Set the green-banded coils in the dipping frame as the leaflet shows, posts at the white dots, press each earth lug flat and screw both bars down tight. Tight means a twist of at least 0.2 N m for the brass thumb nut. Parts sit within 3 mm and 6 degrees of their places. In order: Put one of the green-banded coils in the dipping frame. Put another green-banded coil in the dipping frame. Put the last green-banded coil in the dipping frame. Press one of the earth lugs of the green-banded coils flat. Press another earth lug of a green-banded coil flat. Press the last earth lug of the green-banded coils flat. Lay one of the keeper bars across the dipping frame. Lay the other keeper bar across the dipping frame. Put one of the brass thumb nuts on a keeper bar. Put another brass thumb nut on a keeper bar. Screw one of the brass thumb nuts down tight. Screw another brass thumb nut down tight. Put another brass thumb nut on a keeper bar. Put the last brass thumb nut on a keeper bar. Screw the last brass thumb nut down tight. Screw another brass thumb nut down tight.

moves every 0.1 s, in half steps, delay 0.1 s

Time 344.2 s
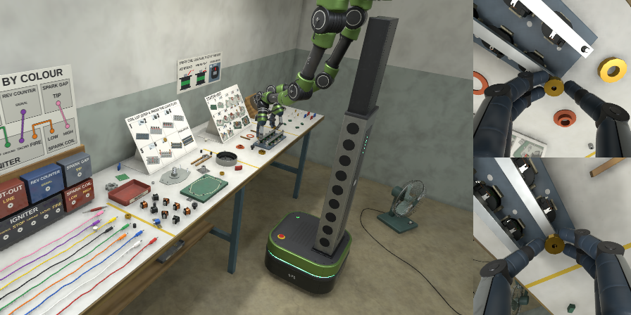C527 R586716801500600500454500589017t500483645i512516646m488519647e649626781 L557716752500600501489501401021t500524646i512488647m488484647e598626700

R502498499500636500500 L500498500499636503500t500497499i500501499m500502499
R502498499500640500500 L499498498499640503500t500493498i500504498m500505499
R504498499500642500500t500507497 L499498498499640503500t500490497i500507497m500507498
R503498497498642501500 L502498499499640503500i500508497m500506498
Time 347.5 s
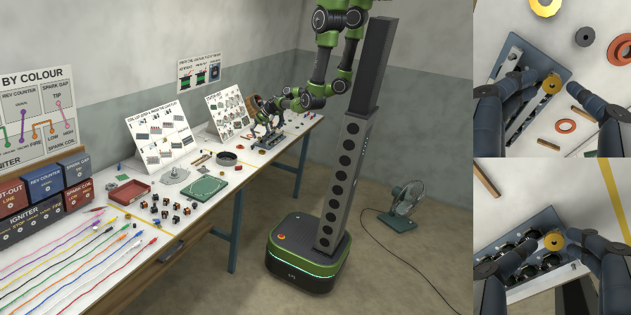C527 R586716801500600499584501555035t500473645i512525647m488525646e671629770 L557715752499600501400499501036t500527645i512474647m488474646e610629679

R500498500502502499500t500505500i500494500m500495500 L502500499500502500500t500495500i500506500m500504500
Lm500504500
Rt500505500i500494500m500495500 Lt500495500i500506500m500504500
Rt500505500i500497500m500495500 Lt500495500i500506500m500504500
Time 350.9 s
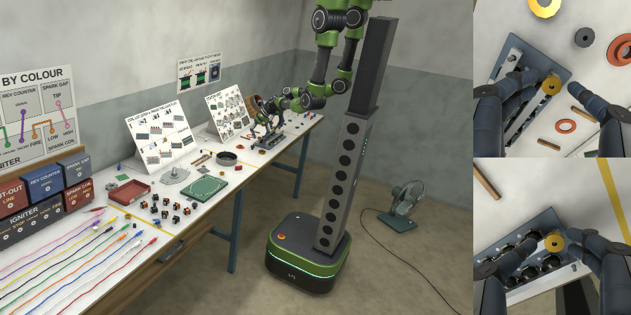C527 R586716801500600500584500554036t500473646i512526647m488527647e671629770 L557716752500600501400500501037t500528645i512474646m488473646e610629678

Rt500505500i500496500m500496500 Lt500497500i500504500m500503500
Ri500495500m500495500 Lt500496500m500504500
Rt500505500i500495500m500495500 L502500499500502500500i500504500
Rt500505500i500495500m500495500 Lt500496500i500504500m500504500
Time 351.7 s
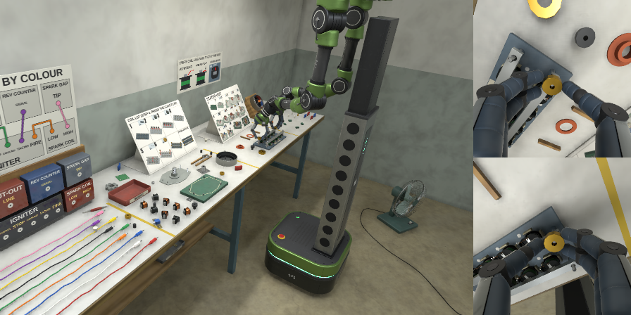C527 R586716801500600500584501554020t500482646i512520647m488518647e670629770 L557716752500600501400500502023t500521645i512481646m488480646e610629678

R502500499502504499500t500506498i500494498m500496498 L502498499500504500500i500504500m500504500
R500500500502522499500t500516493i500485495m500488495 L500500500500520500500i500505500m500504500
R500500500500542500500t500520491i500483494m500485494 L500500500500540500500i500499500
R500500500500558500500m500486494 L497500499499556503500i500499500m500504501
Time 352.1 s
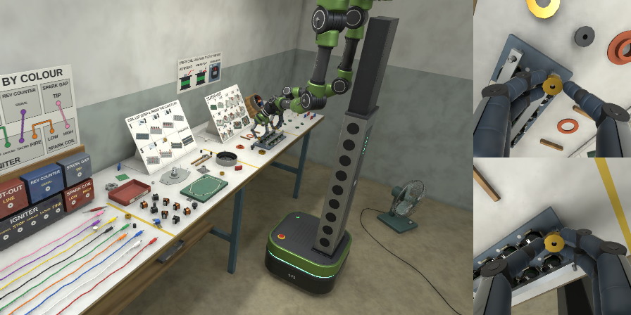C527 R586716801500600500587500550016t500484645i512518646m488516646e671629770 L557716752500600501400500507021t500522645i512485647m488484646e610629678

R500498500500562500500t500521490i500483494m500484494 L497498499501562502500t500495499i500505498m500503499
R500498500500548500500t500523488i500481492m500483492 L498498501501548502500t500485495i500514495m500510496
Rt500525486i500479491m500481491 L498498501501530502500t500477489i500521491m500517491
Ri500480492m500480491 Lt500477488i500523490m500519491
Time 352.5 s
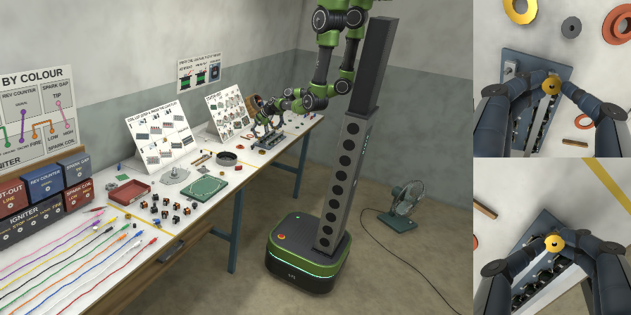C527 R585716801500600500597500523015t500485645i512517646m488516646e674629768 L557716752500600501406500535016t500519644i512484647m488486646e612629675

R503498497501506502500t500524487m500479491 L499498498t500478490
hold
hold
hold
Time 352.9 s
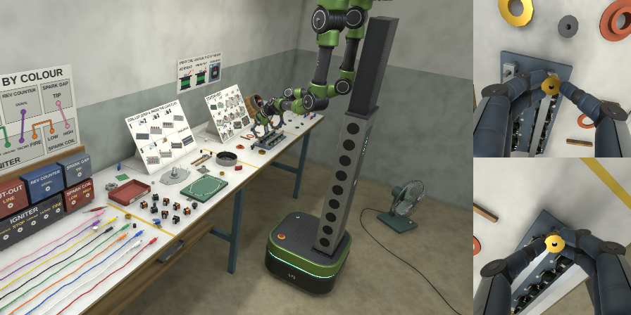C527 R585716801500600500598500520015t500485644i512517646m488516646e674629768 L556716752500600501408499539015t500518644i512485647m488486646e612629674

R504498499500516500500 L500498500500514500500
R504498499499530498500 L500498500500530500500
R504498499499542498500 L500498500500542500500
R502498499500546500500 L498498501501544502500
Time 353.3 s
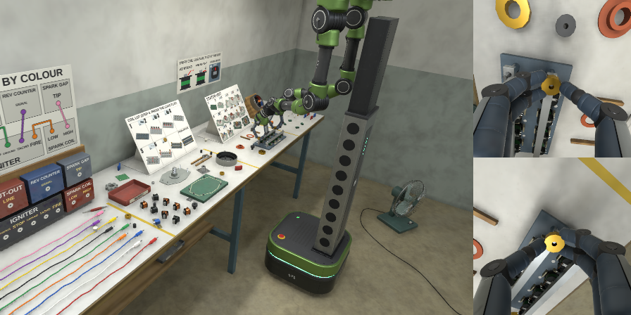C527 R585716801500600500599500511014t500485644i512517646m488515646e675629768 L556716752500600500411500546015t500518644i512484647m488487645e612629674

R502498499501536502500 L498498501501534502500
Lt500479490i500524489m500516493
hold
hold
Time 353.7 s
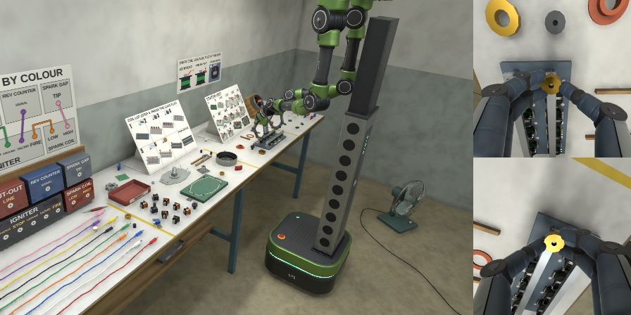C527 R585716801500600500600500494014t500485644i512517646m488514646e676629767 L557716752500600500420500560014t500517643i512484647m488488645e613629673

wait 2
Rt500519491i500485494m500487494 L497496497t500485494i500520492m500512495
R504496500500494500500t500507497i500495498m500495498 L497496497501494502500t500495498i500507498m500504499
R504496500499466498500t500499500i500501500m500501500 L498494494500464500500t500501500i500499500m500499500
R504496499499432498500t500498500i500502500m500502500 L500494494500430500500t500502500i500498500m500498500
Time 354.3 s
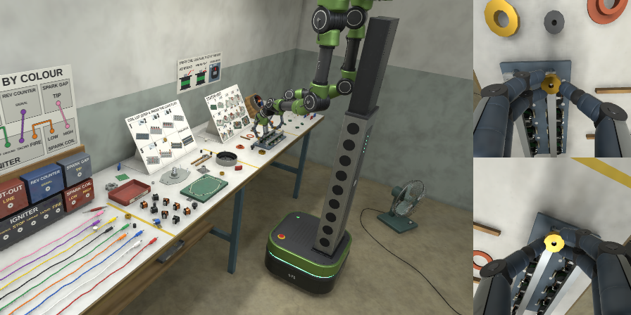C527 R585716801500600500600500494015t500484644i512518646m488514646e677629767 L557716752500600501420500560015t500517643i512483647m488487646e613629673

R502496499500402500500t500498500i500504500m500503500 L502496493500402500500t500503500i500498500m500498500
R499498498499392503500t500498500i500504500m500504500 L502498495501392502500t500503500i500496500m500497500
R499498496499416503500t500493500i500506500m500509500 L501498497501418504500t500507501i500493500m500490500
Rt500492500 L502500499501450502500t500509501i500494499m500489500
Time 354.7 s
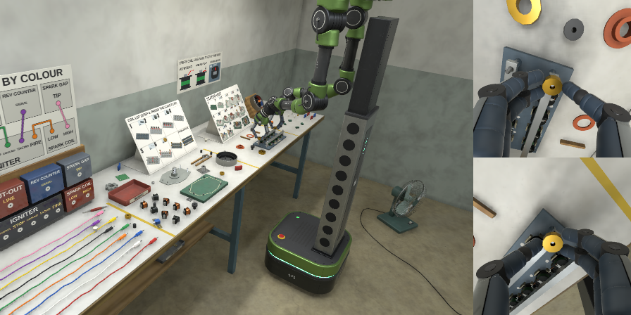C527 R586716801501600501594499535022t500480645i512521646m488517646e673629769 L557715751501600500403501523023t500522644i512480647m488484646e611629676

Rt500495500 L500498500t500506501m500493500
Lt500500501
hold
hold
